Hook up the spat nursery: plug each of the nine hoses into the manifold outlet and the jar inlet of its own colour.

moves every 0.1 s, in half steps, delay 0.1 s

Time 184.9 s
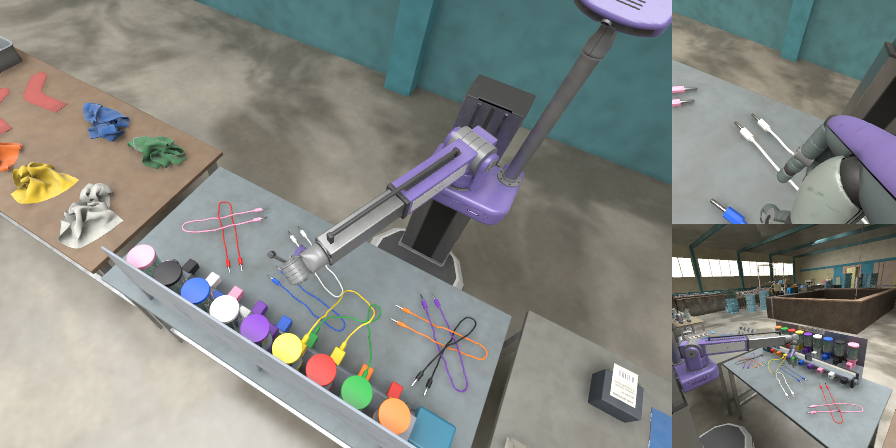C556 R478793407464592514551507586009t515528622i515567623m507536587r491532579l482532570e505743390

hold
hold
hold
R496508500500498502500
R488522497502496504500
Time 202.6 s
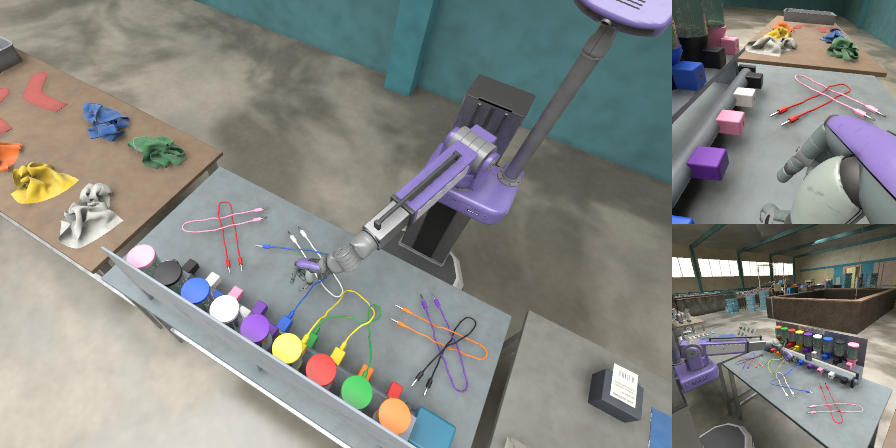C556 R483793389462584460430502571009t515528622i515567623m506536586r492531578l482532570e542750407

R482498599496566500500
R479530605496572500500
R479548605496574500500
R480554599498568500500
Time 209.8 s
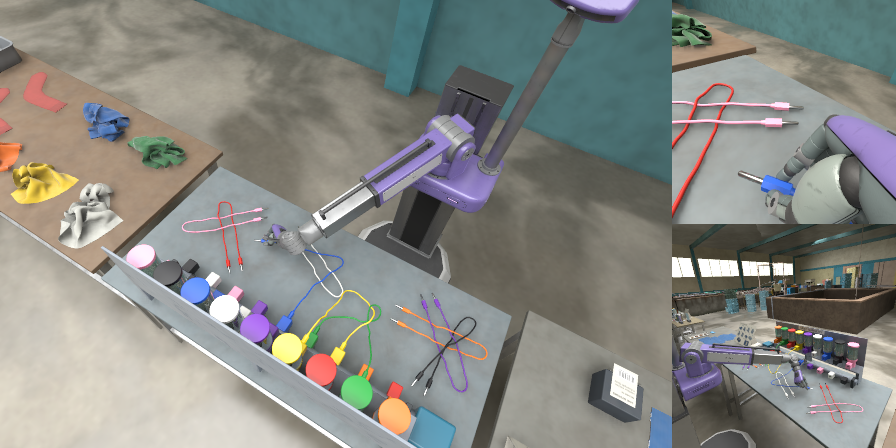C556 R449813440444583494499507600000t516541622i515565623m507532571r492528565l483531557e500767428

R488396457502448500500t502516493m500500498
R483404440504440500500t502519491i503479495
R476416426504434500500t503523489i504475493m500500499
R473434413504430502500t503526486i505472491
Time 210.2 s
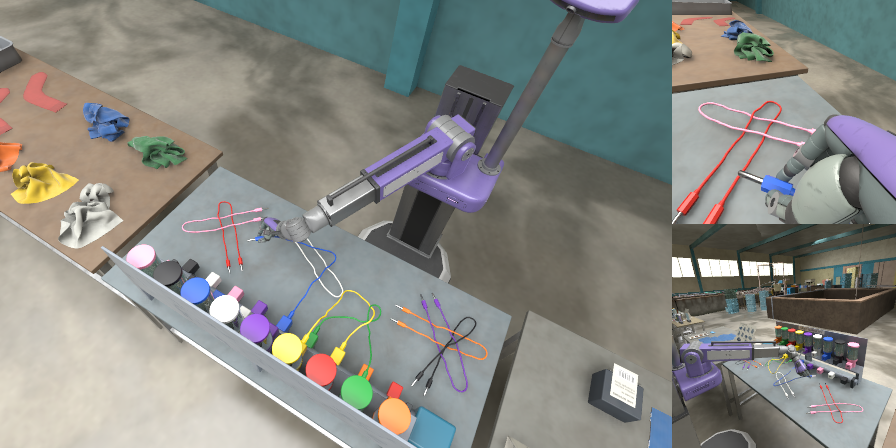C556 R446794430451584477464504593000t516541622i515565623m507533570r492528565l483531557e504750430

R472452407504428502500t504530483i505470489
R470466399504430502500t504534480i506467487
R467478395502438502500t505535478i507465485
R468492399500452502500
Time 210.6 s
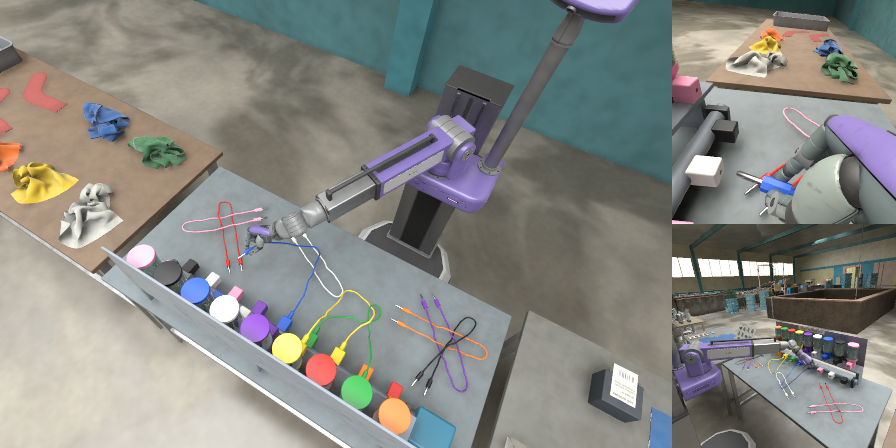C556 R440785411465585460426501567000t516541622i516564623m507533570r492528565l483531557e503742429

R468504405500466502500t505534479
R471514419500480502500
R475520438
R482522456
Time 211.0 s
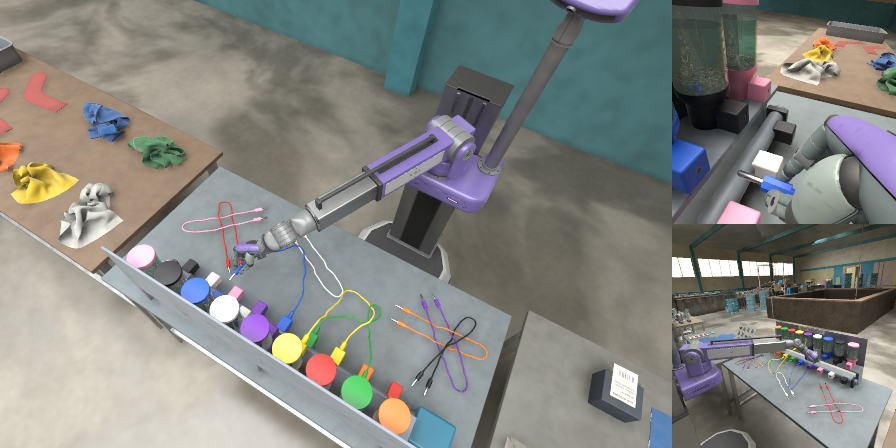C556 R434786393473585454413500550000t516541622i515564622m507533570r492528565l483531557e495742420

R488516473t504531482i506468488l501500500
R493508485t502523488i504477493m500500499r500500498l501500499
Rt501516493i502485496r500500497
R500500500r500500498
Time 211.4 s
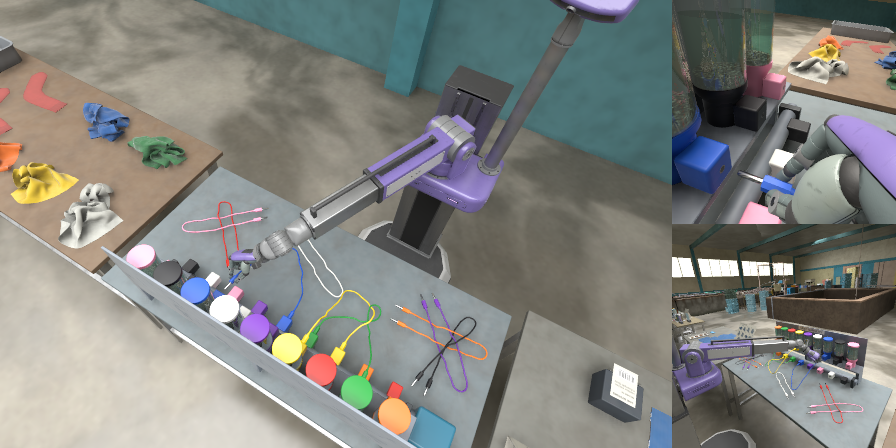C556 R432789387473585454413500550000t516541622i516565623m507533570r492528564l483531556e491745414

Ri502483496l500500501
hold
R502498502500498500500
R500498498500496498500
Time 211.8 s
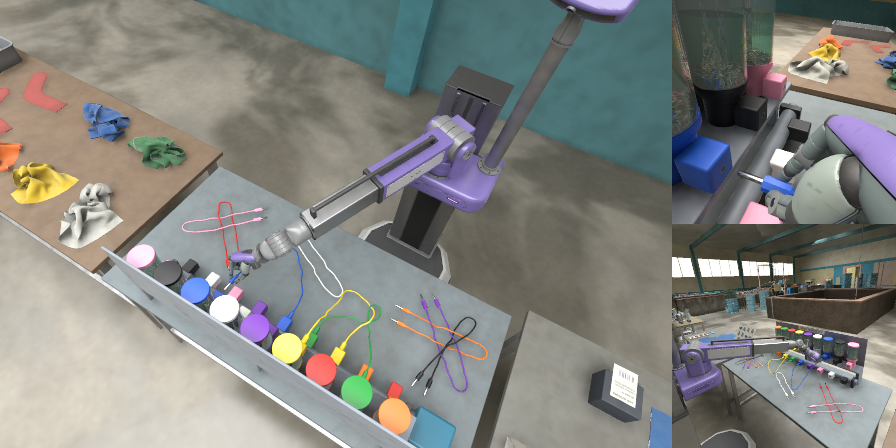C556 R432789387473585454413500550000t516540622i515565623m507533570r493528563l483531556e491746414

R497496494502494498500
R495496490502494498500
R495496490502494500500
R495496490500496500500
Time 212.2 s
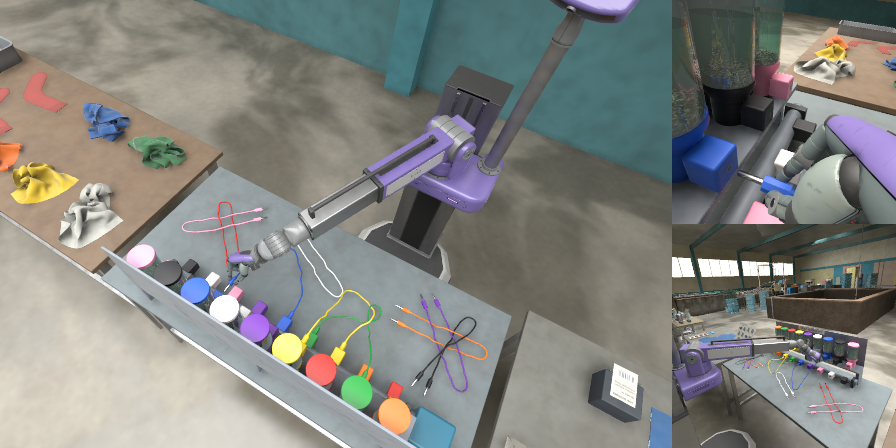C556 R431789386476585454412500547000t516540622i515565623m507533570r493528563l483531556e490745413

R493496489
R493496487
R495498488
R497498492
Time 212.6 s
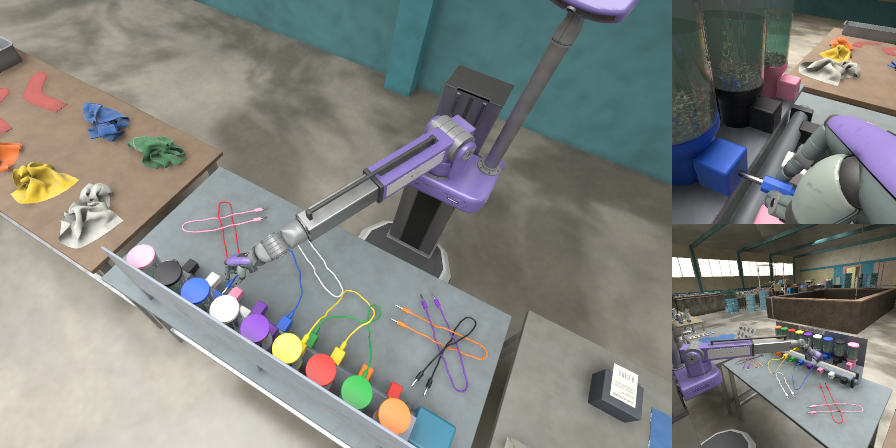C556 R429789383476585453411500545000t516540622i515565623m507533570r493528563l483531556e488745411

hold
hold
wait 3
R504496502
hold
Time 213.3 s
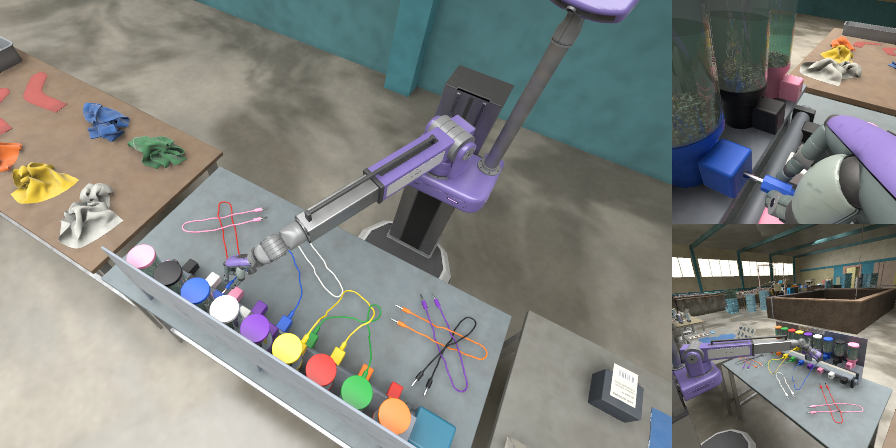C556 R429789382476585453411500546000t516540622i515565623m507533570r493528563l483531556e488745410

hold
hold
R498498498500502500500t502519491i503481495
R497498494500504500500
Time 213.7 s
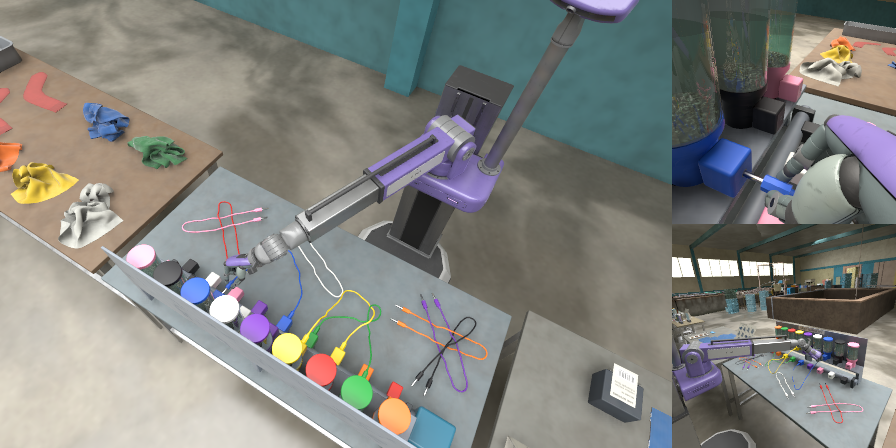C556 R429789382476585454411500546000t516540622i515565623m507533570r493528563l483531556e488745410

R497498488500508500500
R497496486500512500500
R497496486500514500500t503523488i504476492
R497498484500514500500t505527485i505471490
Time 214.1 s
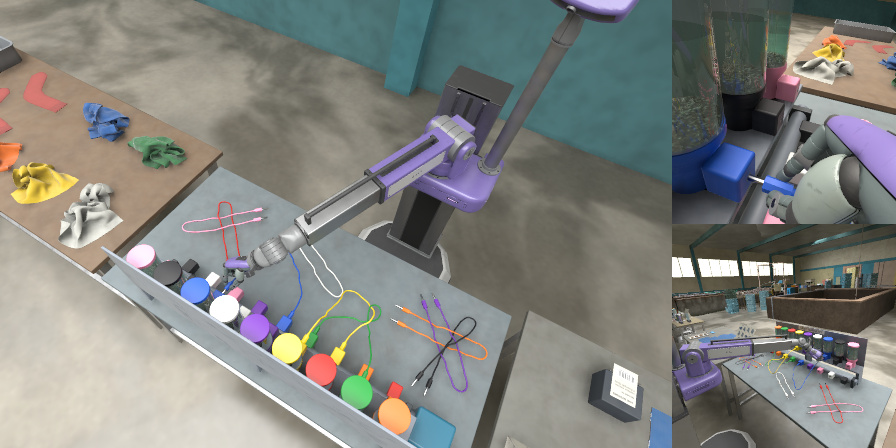C556 R428789381474585455414500551000t515541622i515565623m507533570r493528563l483531556e487745407

R497500484500512500500t506530483i506467487
R499498486500510500500t507533480i507463484
R499498492500502500500t508536477i508459481
R499498494500494502500t509537475i509457479
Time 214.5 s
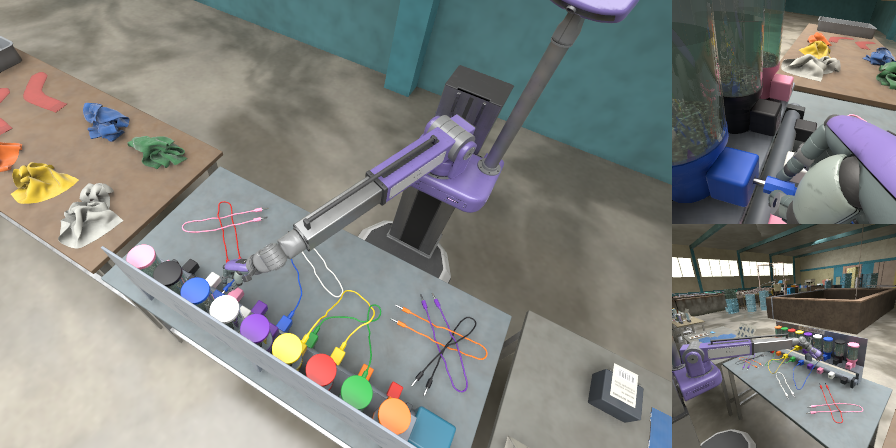C556 R428789379470586458419500558000t513542621i515565623m507533570r493528563l483531556e487745402

R500500500500486502500
R501500506498482500500
hold
R502498502
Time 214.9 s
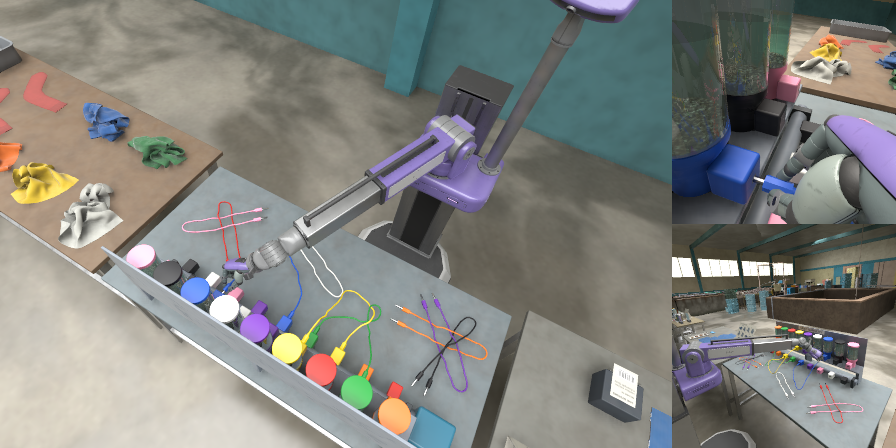C556 R428789380474585455414500551000t516542621i515565623m507533570r493528563l483531556e487745405

Rt506531481i507464485
Rt506530482
Rt507534479i508461483
Rt505529483i506465486
R502498500498498502500t504522489i504474492
R502498502t503514494i503482495
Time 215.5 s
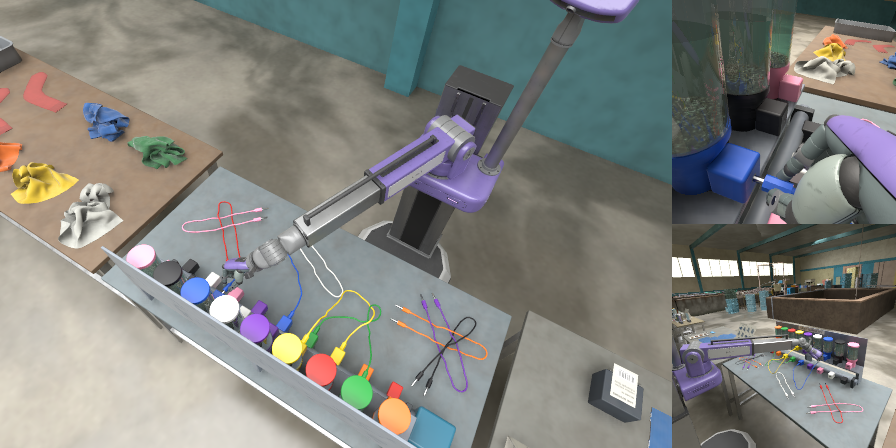C556 R428789380474585455414500550000t516542621i515565623m507533570r493528563l483531556e487745406

R502498502500500500500t503509496i502486497
R501498506t501504499i501493499
R503498512t499503499i500496499m500500503r499501501l501500503
R504500518m500500505r499501503l501500505
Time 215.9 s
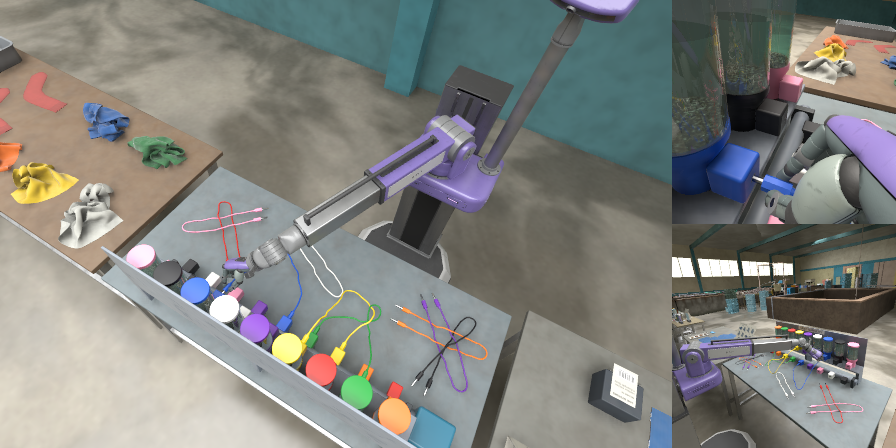C556 R428789380474585454413500550000t517540622i515566623m507533570r493528563l483531556e487745406

R506502525498500502500m500501506r499501504l501500506
R506502525m500501505r500501503
R504502522498498502500t499504499i500497500r500500502l500500504
R502500518i500498500m500500503r500500501l500501503
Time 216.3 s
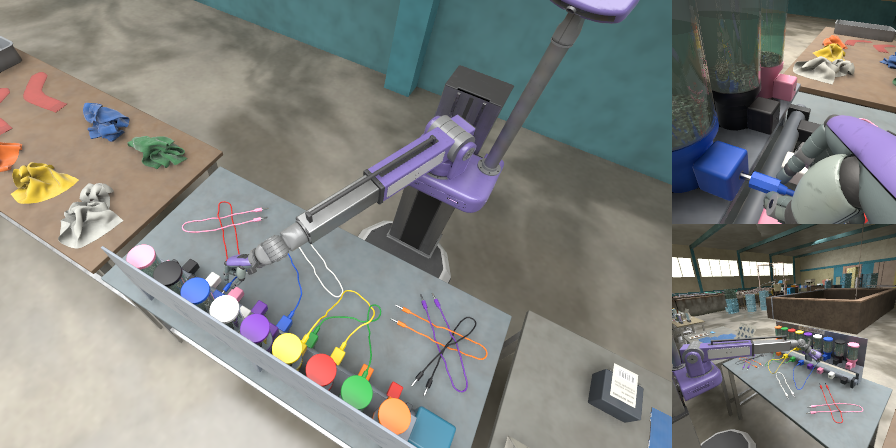C556 R429789383473584453413500549000t517539623i515565622m507533576r492530569l483531561e488746410

R501500512498500502500t499504498m500500503r499500501l500501503
Rm500501503r499500501l500501503
Rt499504499i500499500m500501503r500500501
R500498504498500500500m500501503r500500501l501500503
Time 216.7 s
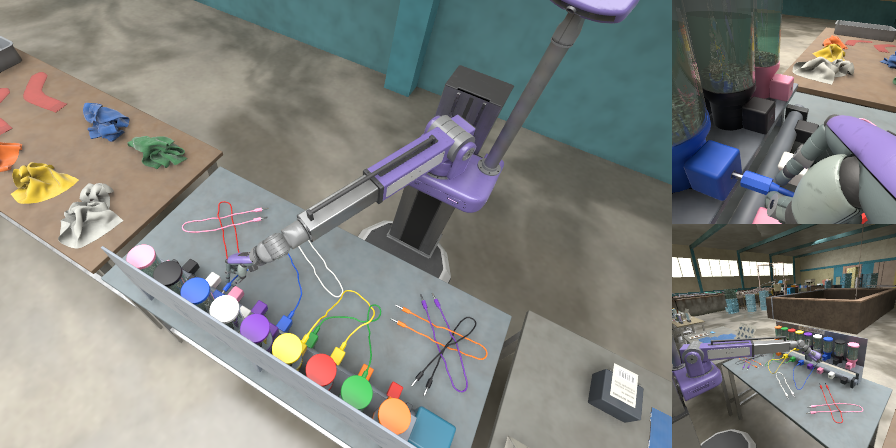C556 R429790385473584452413500549000t516539622i516563622m507534578r491530572l482531564e489747412

hold
Rt499505499i500499500m500500503r500500501
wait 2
Rt499507498i500498500l500501501
R498498498t500515495i501491498m500500501
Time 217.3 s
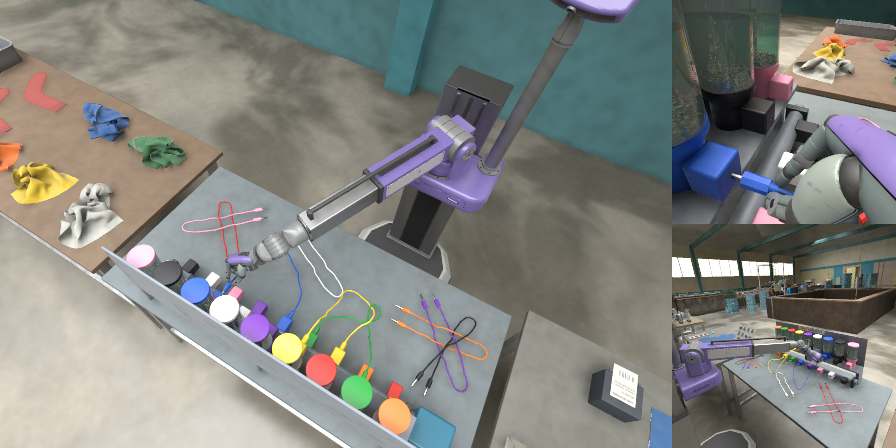C556 R429790385473583451413500549000t516539623i516562622m507534581r492530574l483531566e489747413

R497498494502502500500t502524489i503480494m500499499r500500497l501500499
R497498490t504533482i505472488m500499496r500499496l501499496
R497498486t504534482m500499496r500499496
R497500484i505473488m500499496r500499496l501500496
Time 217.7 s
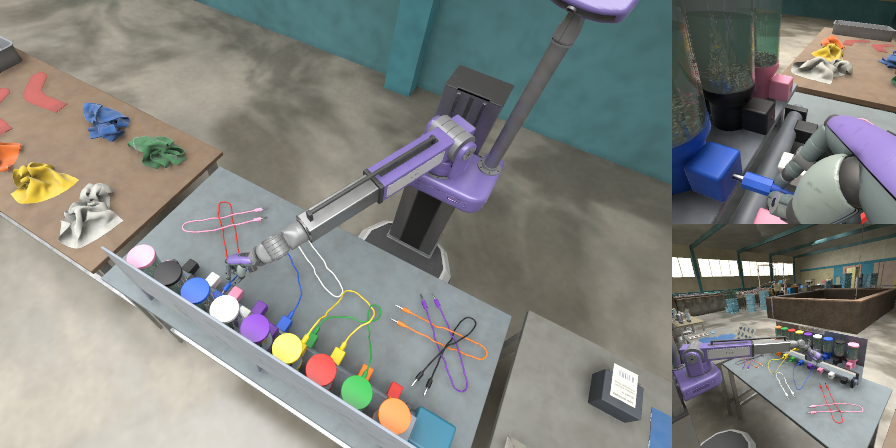C556 R429790384473584453413500550000t514541623i516558621m506535579r492529572l483531563e489747411

R498500480m500499496r500499496l501500496
R496500478m500499496r500499496
R496502476r500499496l501500497
R496502474
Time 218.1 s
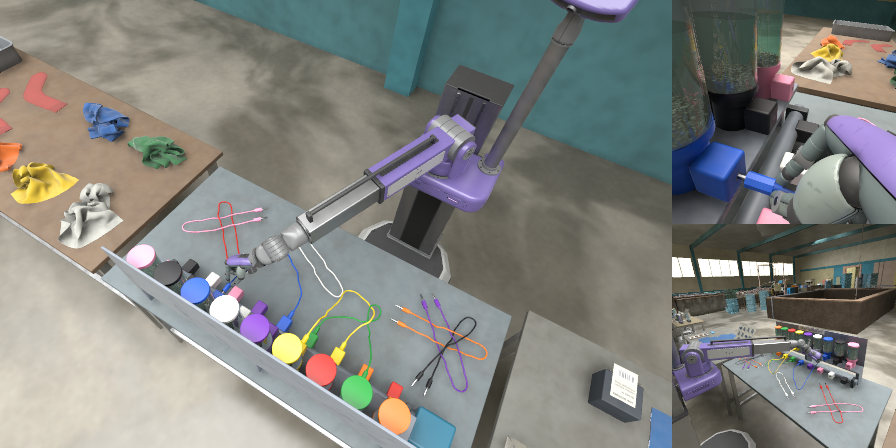C556 R429789383472584453414500551000t513543622i516559622m506536577r492528567l483531559e488747410

R496502476500498500500m501499496r500500497
R494500477
R490502479
R490500479
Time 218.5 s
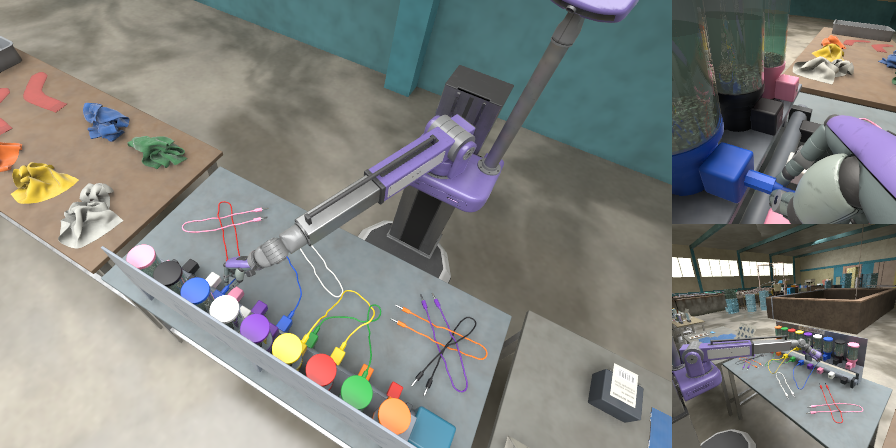C556 R428790381472584453414500551000t513543622i516560622m507536576r492528565l484531557e488747408

R490498477
R490498475
R492500475
R492500475
hold
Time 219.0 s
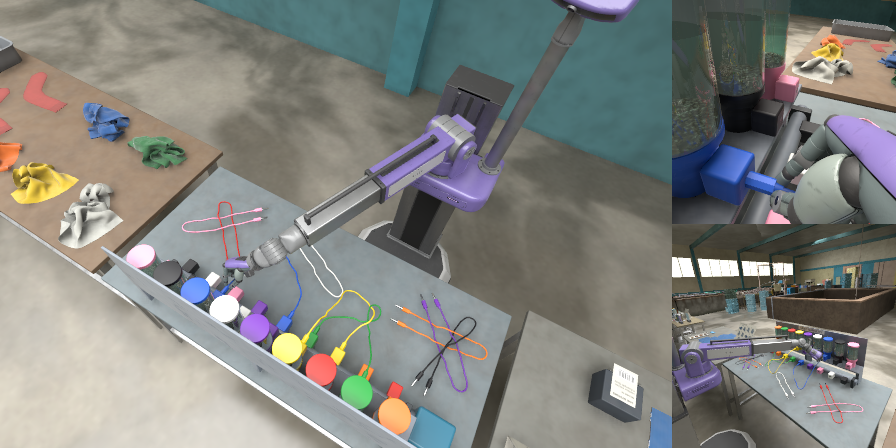C556 R428789381473584454414500551000t512543622i516560622m507536575r492528565l484531557e487746407

R492500475
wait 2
R497502490500498500500t507530484i505472489r499501499
R495500484498496502500t505517491i503482494m500499502r499501502l500500502
R495500488t503497498i500497499m500500504r499501506l500501508
R500496496t503486500i499506501m500500507r499503511l499502512
R503488508t503484500i499507501m500500506
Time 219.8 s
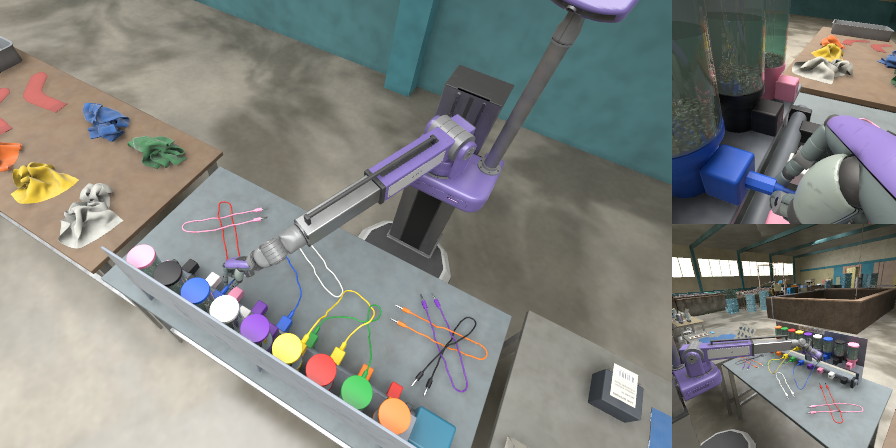C556 R428789381472584454414500551000t512542622i516560622m507536577r492529568l483531559e487746407

R510478519t502486501i499508501m500501506r500502506
R522466528500494500500t500495500i499504500m500501505l500500504
R536460531500486500500i500501500l500500502
R558464529498474500500t500501500i500499500
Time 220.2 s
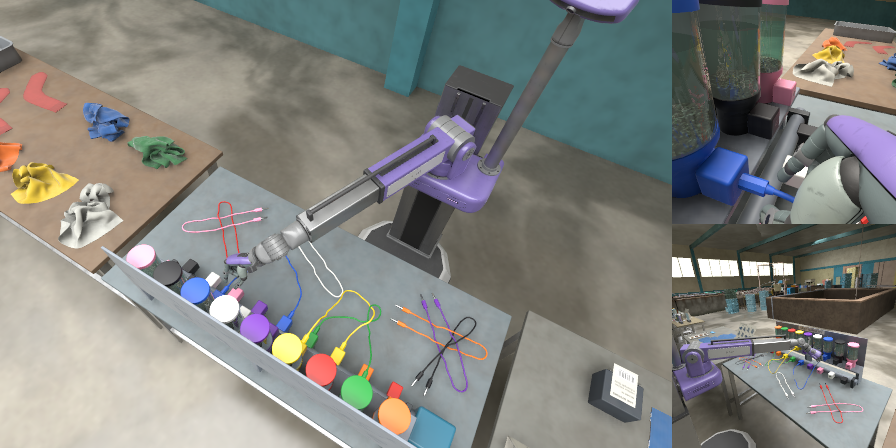C556 R430786383473584453413500549011t515527622i515569623m507536585r491531578l482532569e489743411

R580476523498460498500t500501500l500500501
R603488517498448498500i500499500
R615498514500440498500
R621506512498434498500
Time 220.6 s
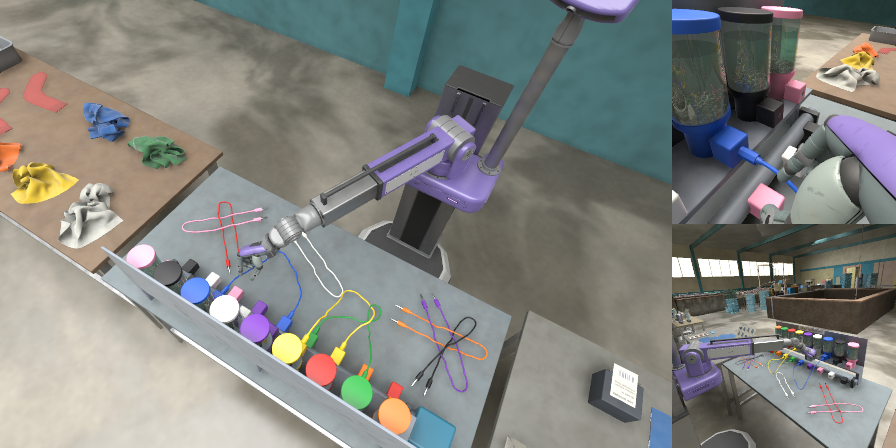C556 R445781388486584447404501526009t515528622i515568623m507537587r492532578l482532570e500739424

R622510510498432498500
R624514510498432496500
R622518510500434496500
R622520508500432496500
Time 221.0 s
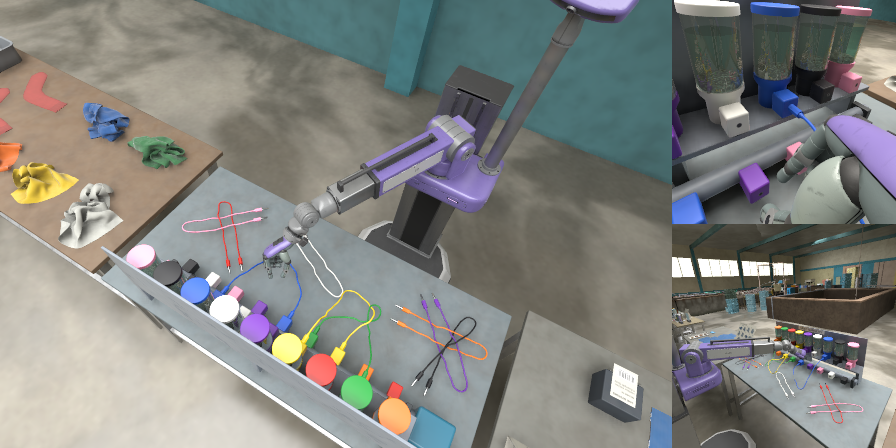C556 R470783389511584446402501483009t515528622i515567623m507537587r492532578l482532571e512740437

R622522506500432496500
R624524506500432496500
R624524506500432496500
R624522506500432496500
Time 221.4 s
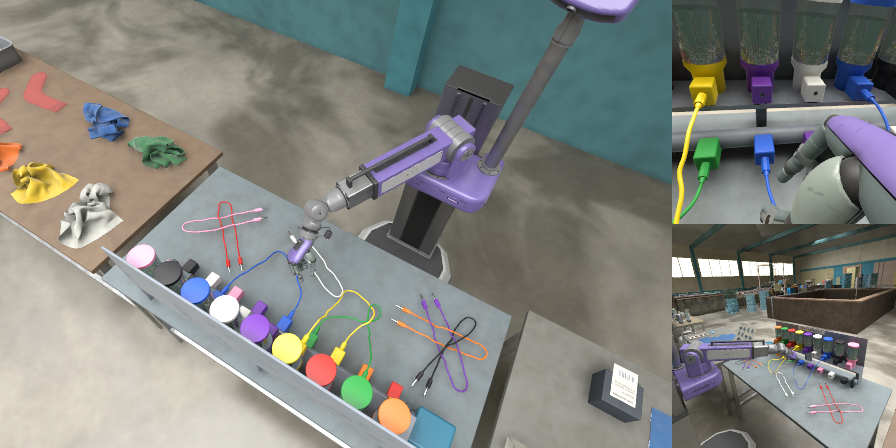C556 R494788391534584457419503442009t515528622i515567623m507537587r492532578l482532571e520743444

R624522504502434496500
R624524504502434496500
R624524504502432494500
R624524504502432496500
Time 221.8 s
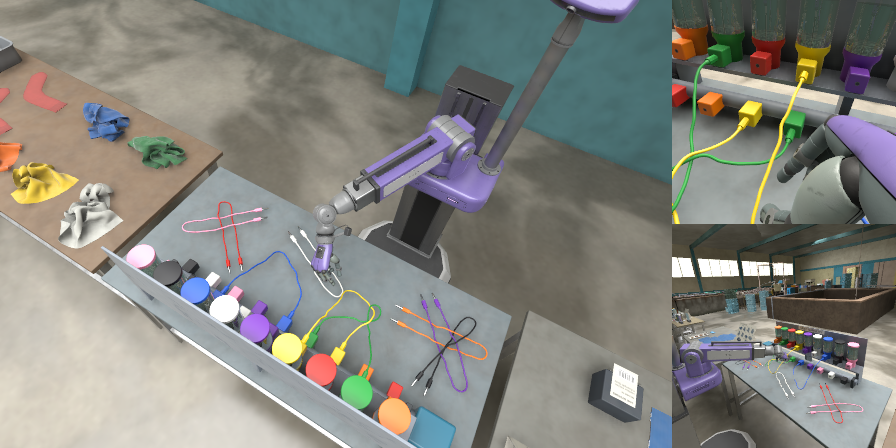C556 R520792392549584477452504412009t515528622i515567623m507537587r492532578l482532571e526747443

R624524504502434496500
R616524506502440496500
R602520504504446496500
R578516502502458498500
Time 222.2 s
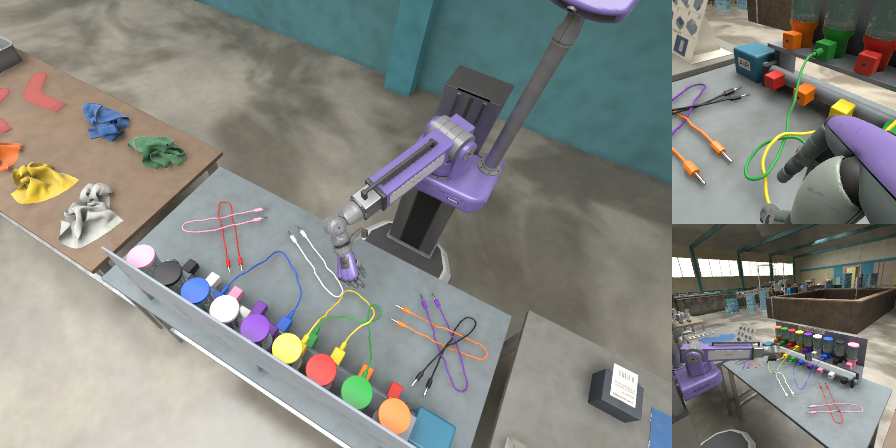C556 R544797393555583501494505400009t515528622i515567623m507537587r492532578l482532571e534750436

R550510502502472498500
R526506502502486498500
hold
hold
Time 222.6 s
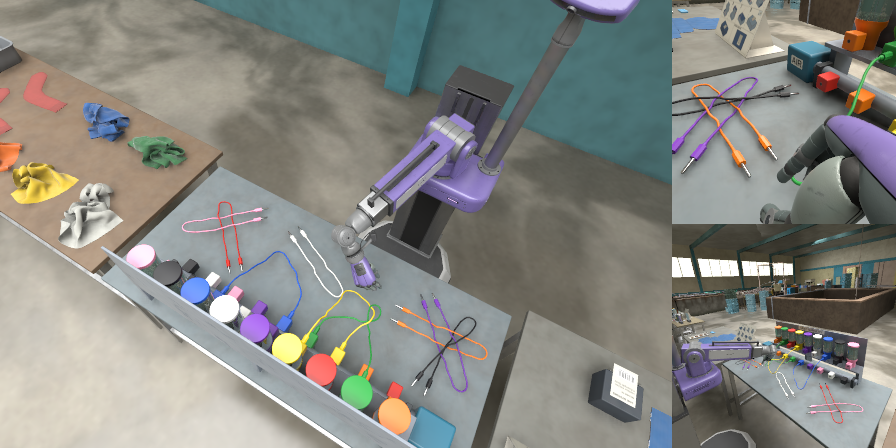C556 R556800394554583514515507401009t515528622i515567623m507537587r492532578l482532571e539752431

hold
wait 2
R498500502
hold
hold
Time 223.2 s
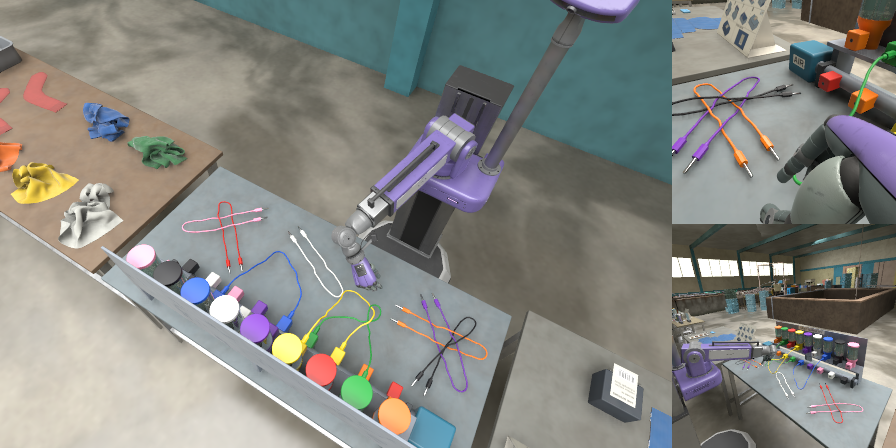C556 R556800394554583514515507401009t515528622i515567623m507537587r492532578l482532571e539752431

hold
B500498500
B500494500
B500487500
R498498502 B500479499
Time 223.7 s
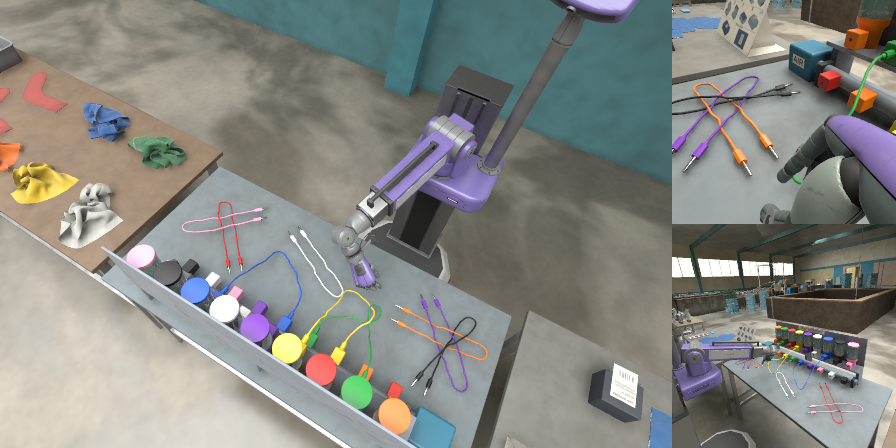C556 R555800394554583514515507401009t515528622i515567623m507537587r492532578l482532571e538753431

B501471499
B501465500
B501458500
B501453499
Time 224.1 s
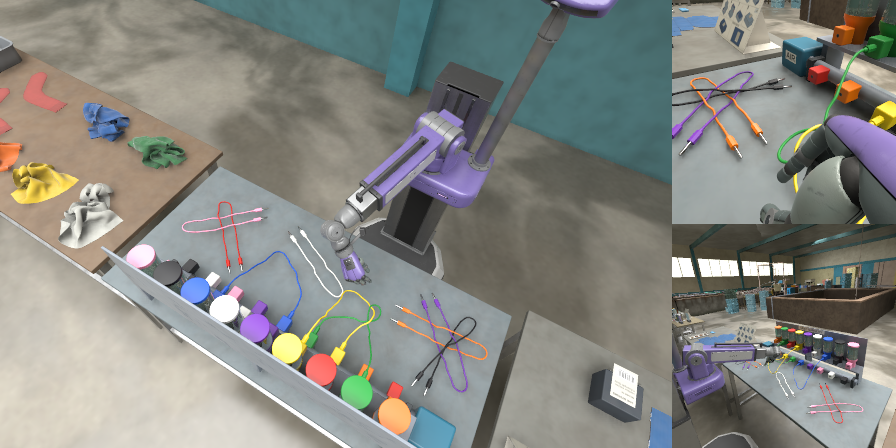C556 R544800400554583514515507401009t515528622i515567623m507537587r492532578l482532571e528752437

B501447499
B501442499
B501438499
B501435499
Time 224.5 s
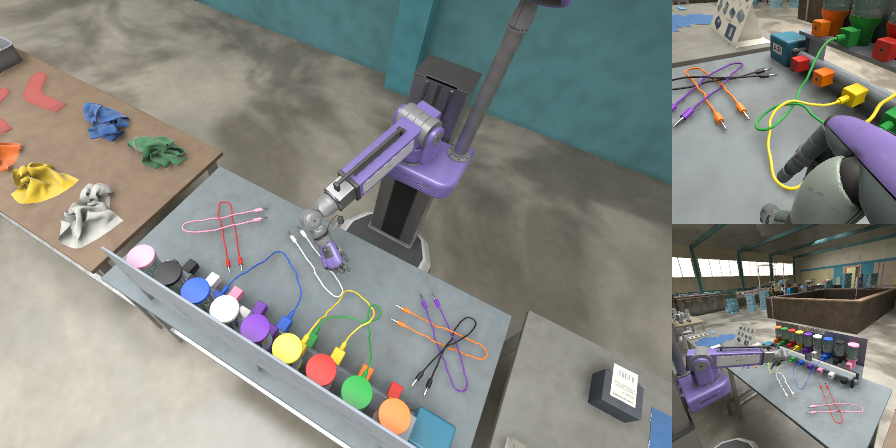C556 R525800412554583514515507401009t515528622i515567623m507537587r492532578l482532571e508752448

B501432499
B501429499
B501428499
B501427499
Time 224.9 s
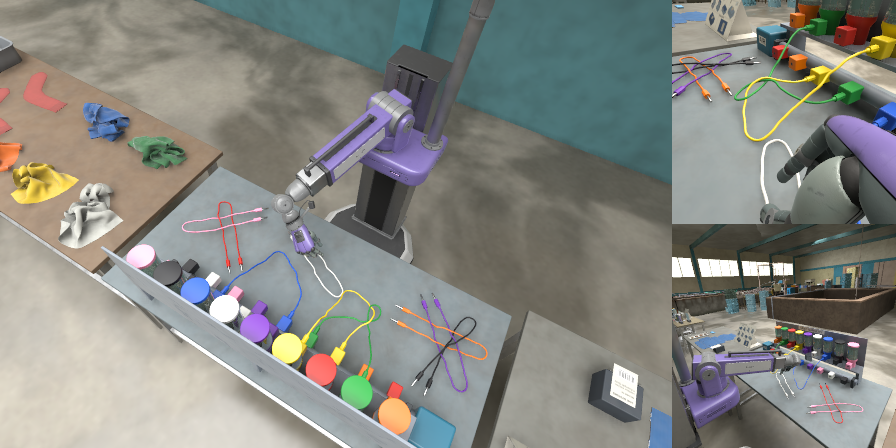C556 R499800427554583514515507401009t515528622i515567623m507537587r492532578l482532571e483752464

B502428499
B502429499
B501430499
B501431499
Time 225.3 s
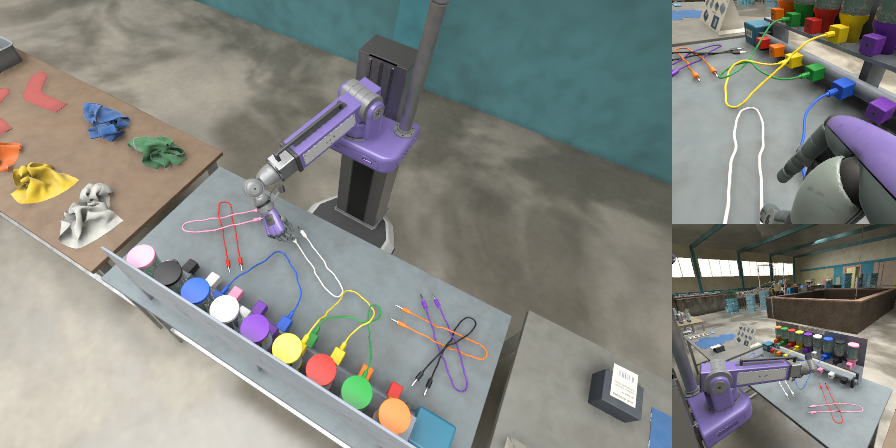C556 R472800443555583514514507401009t515528622i515567623m507537587r492532578l482532571e455752479

B501434499
B501438499
B501443499
B501448499
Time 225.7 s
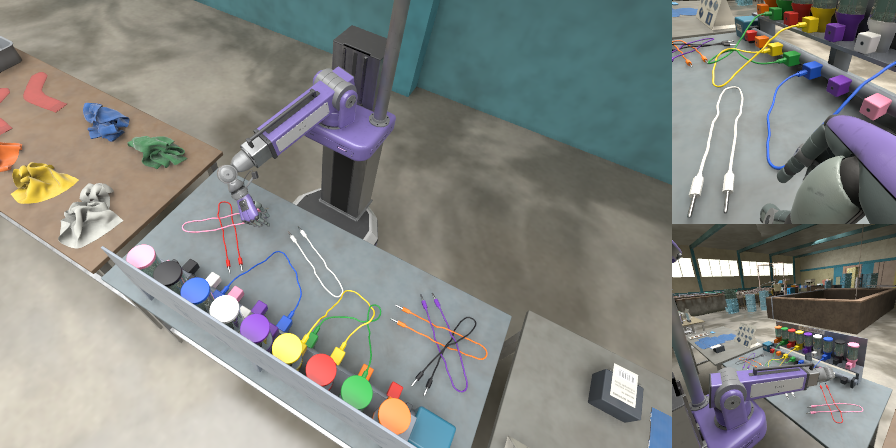C556 R447800458555583514514507401009t515528622i515567623m507537587r492532578l482532571e431752494

B501454499
B501459500
B501466500
B500473500
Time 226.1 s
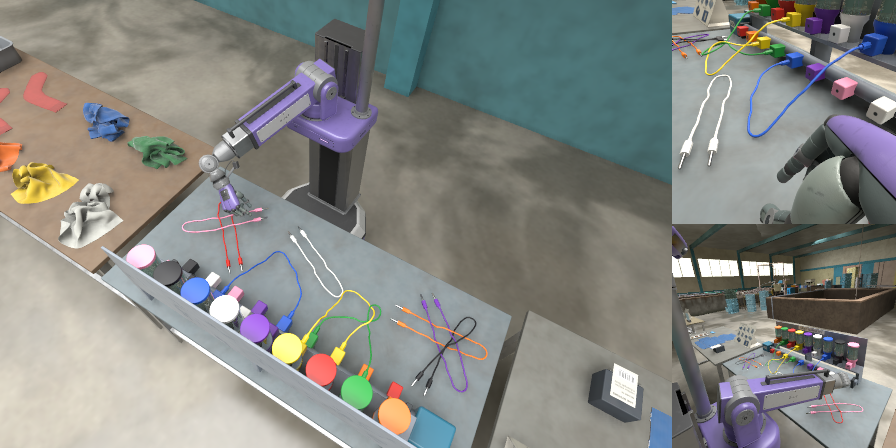C556 R429800468555583514514507401009t515528622i515567623m507537587r492532578l482532571e413752505

B500480499
B500487500
hold
hold
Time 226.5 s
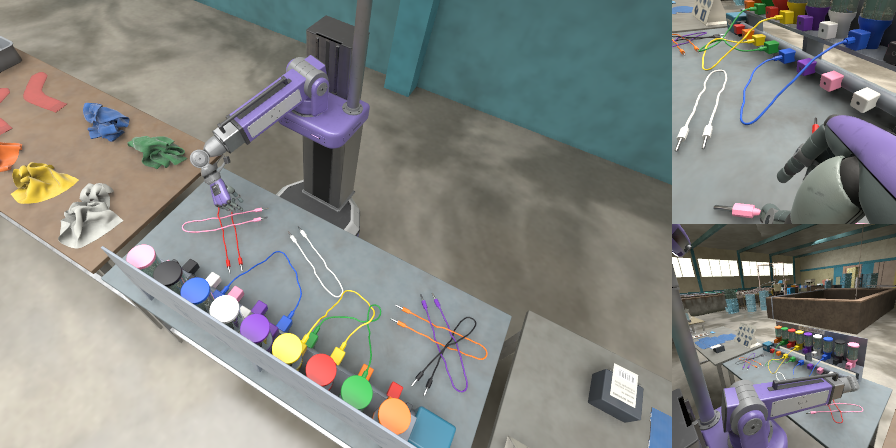C556 R421800473555583513514507401009t515528622i515567623m507537587r492532578l482532571e405752510

hold
hold
hold
R504506500500498500500
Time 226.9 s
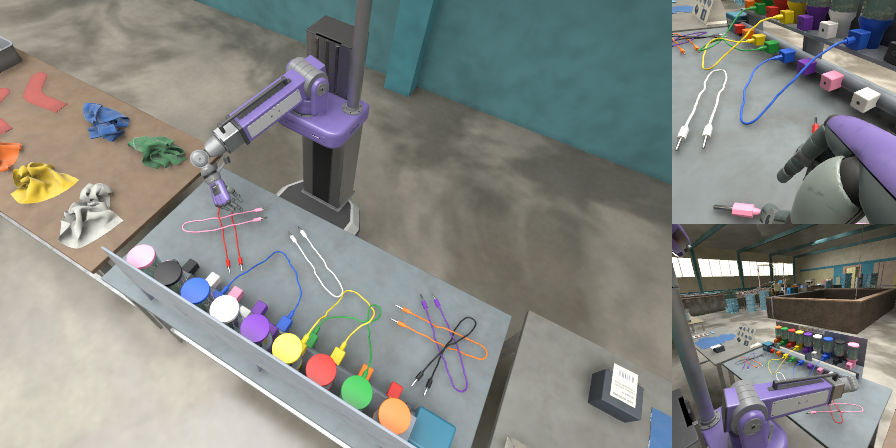C556 R421800473555583514514507401009t515528622i515567623m507537587r492532578l482532571e405752510

R512516501500494500500
R520532500500488500500
R530546499500484500500
R536560497500480500500
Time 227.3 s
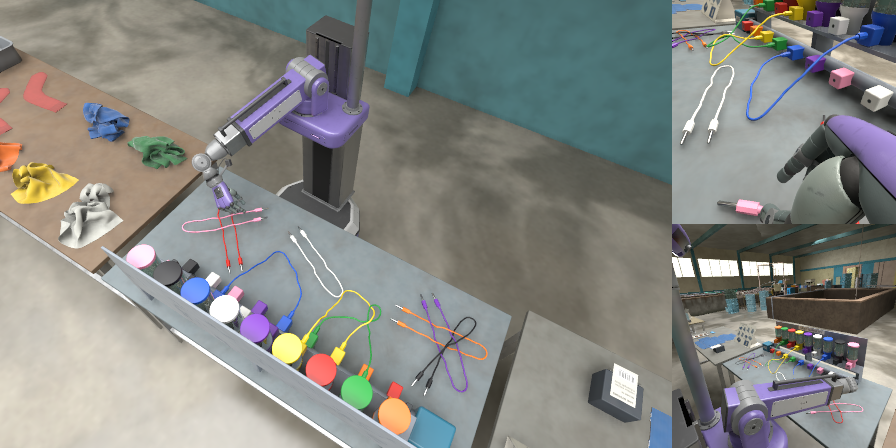C556 R424804473554583517519507402009t515528622i515567623m507537587r492532578l482532571e406755509

R540566497500478500500
R536564499500480500500
R530558500500484500500
R520546502498490500500
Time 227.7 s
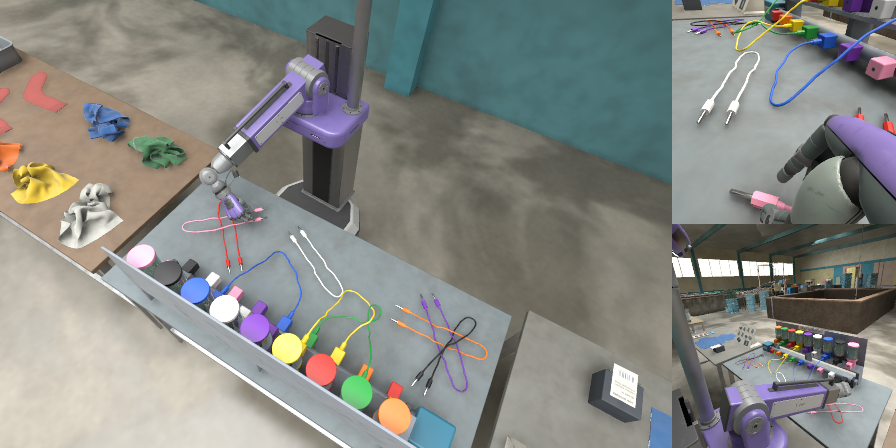C556 R431817472551583524533507406009t515528622i515567623m507537587r492532578l482532571e409766503

R514534501
R508522503500498500500
R504514502
R500506502
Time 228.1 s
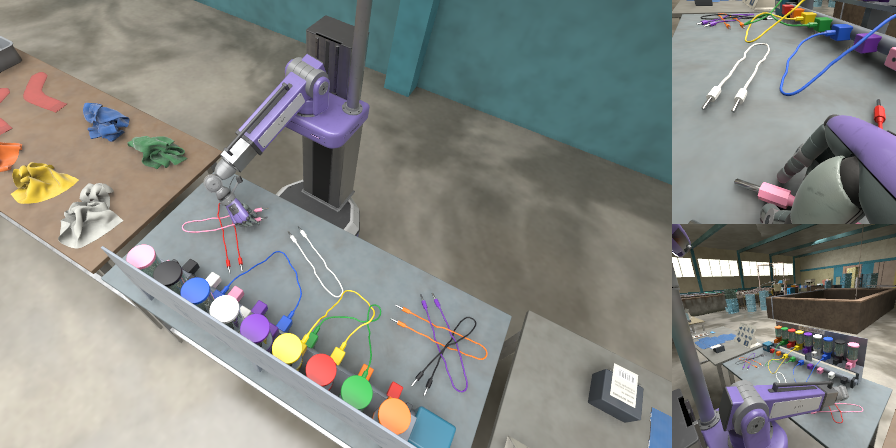C556 R434824473550583526536507407009t515528622i515567623m507537587r492532578l482532571e411773502

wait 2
Rt500503500i500496499
R500502502502500498500t500504500i501494499
R500502502500500500500t500504500i500496499
Rt500504500i499500500
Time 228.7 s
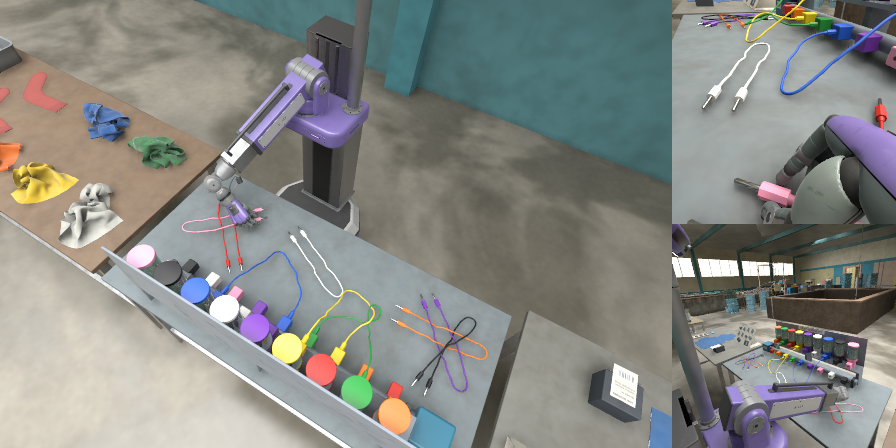C556 R434824472551582526536507407004t515531622i516563622m507537587r492532578l482532571e411773502

Rt500504500
R498500502502500498500t500504500
R498500502502500500500t500504500i500501500
Rt500504500
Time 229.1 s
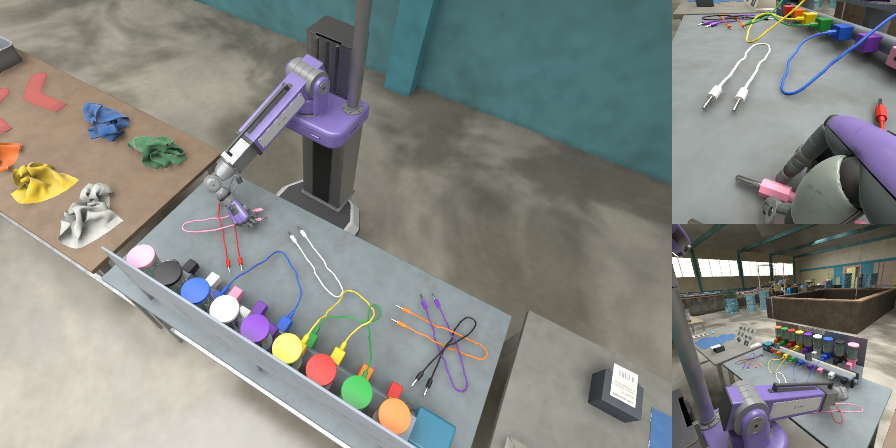C556 R434824473551582526536507407000t515535622i516563622m507537587r492532578l482532571e411773502

R500500502t500500499i500503501
R500500502500502498500t501508497i501494499m500499498r500499498l501500499
Rt502517493i502485496m500498496r500499496l501499496
Rt502521490i503478493m500498496l502499496
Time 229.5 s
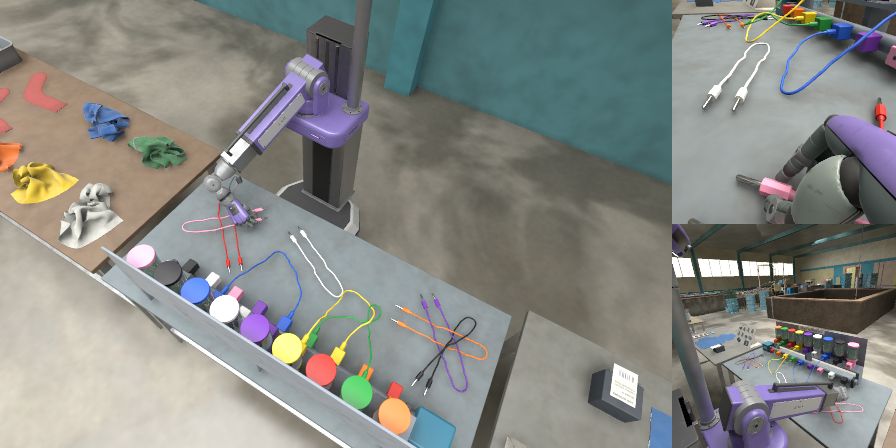C556 R434824473551582525536507407000t516537621i516564622m507536586r492531578l482532570e411773502

Rt501516493i502482495m500498496r500499496l502499496
Rt501513494i502485496m500498496r500499496l502500496
Rt501511496i502487497m500498496r500499496l501499496
R500496500i502488497m500499496r500499496l501499496
